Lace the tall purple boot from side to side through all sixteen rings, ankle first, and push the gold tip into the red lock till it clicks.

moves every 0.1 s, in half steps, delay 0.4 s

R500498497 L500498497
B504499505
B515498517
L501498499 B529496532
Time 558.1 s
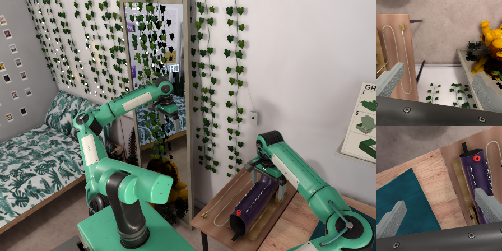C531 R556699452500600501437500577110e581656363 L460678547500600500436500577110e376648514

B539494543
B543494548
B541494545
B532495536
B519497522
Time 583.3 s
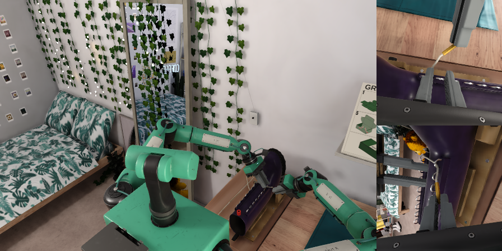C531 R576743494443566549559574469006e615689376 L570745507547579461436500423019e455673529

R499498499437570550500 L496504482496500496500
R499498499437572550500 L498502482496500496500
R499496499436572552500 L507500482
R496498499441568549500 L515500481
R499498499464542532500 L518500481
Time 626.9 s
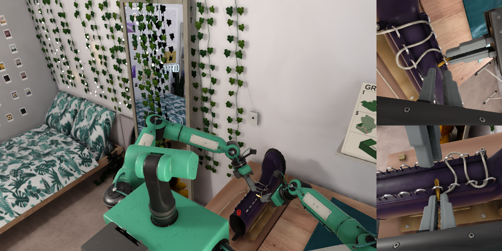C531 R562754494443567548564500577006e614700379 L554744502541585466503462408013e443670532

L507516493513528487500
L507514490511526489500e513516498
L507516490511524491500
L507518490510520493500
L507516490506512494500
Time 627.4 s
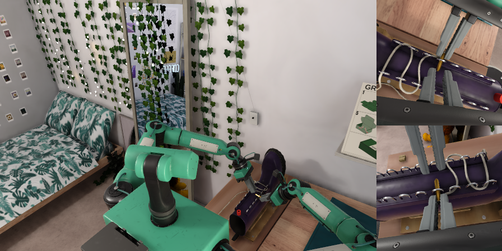C531 R562754495443567548564500577006e614700379 L555746501541585467448492415013e443678533

L506510494
hold
hold
hold
L499498499500500500487
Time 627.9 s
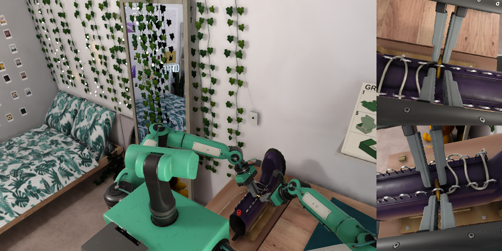C531 R562754495443567548564500577006e614700379 L557751499541585466436501423013e446680533

hold
hold
L497498497
R499498499500502497510
R499498499500502497507
R500498500500500500500
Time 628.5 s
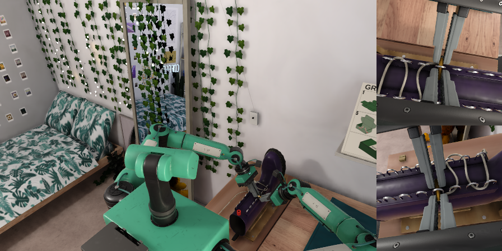C531 R562754495443567548564500577006e614700379 L558751499541585466436501423006e446681533

hold
hold
hold
R496492499499500499500 L496498501
R496478499497500494500 L490496507
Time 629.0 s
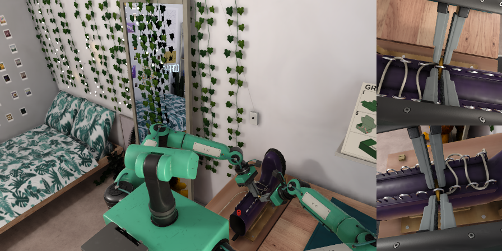C531 R562754495444567548564499577007e614700379 L557751499541585466436501423006e446681533

R494468503496500493500 L485496510
R486466509494500492500 L482494513
R479474513493500493500 L483492512499498496500
R479484516493500490500 L485488510493498490500
R480496514493500490500 L486488509489500486500
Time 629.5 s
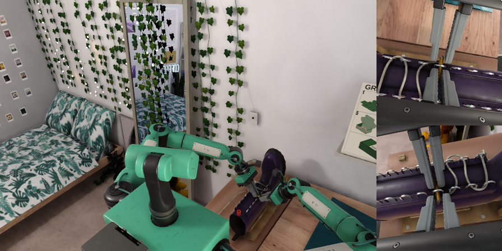C531 R562751495445569547564499577013e614696380 L556751500541585466436501423006e444681533

R482508513494500494500 L490486504487500485500
R487512507497500497500 L496488501491500489500
hold
R499500499
hold
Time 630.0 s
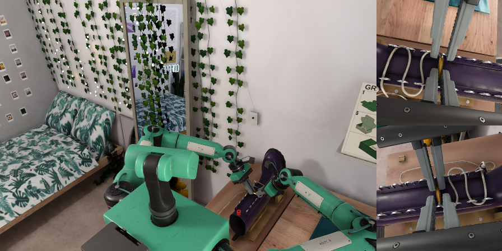C531 R557747499451576542564499577013e612691389 L553749503548579462436501423006e435685535

R499498499
R499498499500500500487
hold
L497498497
hold
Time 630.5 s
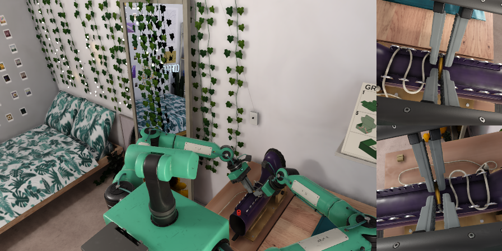C531 R556748500451577542564499577013e612691390 L552748503550577460437501423006e434686535

L497498497500500500510
L499498499500500500507
L499498499
hold
R499500499496500493500 L497494500494502494500
R499502499486500483500 L496484501489502486500
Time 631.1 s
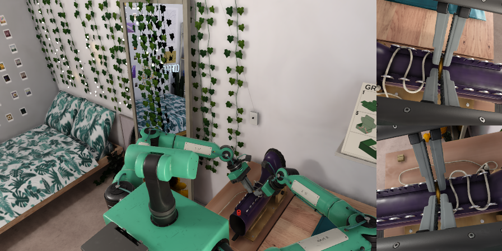C531 R556748500451577542564499577006e612691390 L552748504550577460437501423013e434686535

R497504500480502478500 L489484506483500480500
R497504500480502475500 L480494512480500475500
R497504500483500478500 L478506517481500476500
R497502500487500485500 L478512517486500483500
R497502500496500496500 L483516512
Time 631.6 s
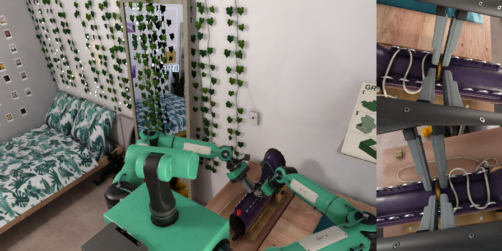C531 R556749500457583536564500577006e610685395 L552746504555571455436501423013e429691536

R494502503504500504500 L492518506501500501500
R490504504509500508500 L499516499506500506500
R486502509510500510500 L503512494509500508500
R483502512509500511500 L503508494509500511500e524474504
R485504510507500510500 L503504494509500511500
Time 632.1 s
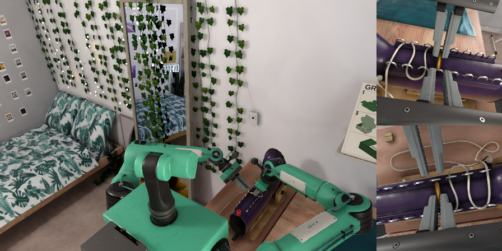C531 R555751501468590528565499576006e607681401 L547750509563557448436501423013e420702535

R490502507506500506500 L503502497509500508500
R494500503
hold
hold
hold
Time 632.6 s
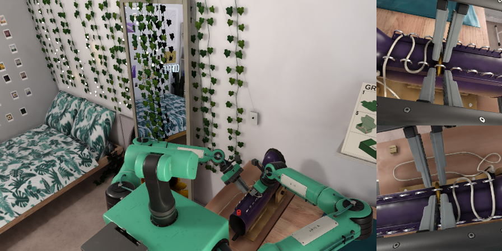C531 R552752503461586534565499576006e607686400 L547752508558566452436501423013e424697535

hold
hold
L500498497
hold
hold
hold
L500496497500500500487
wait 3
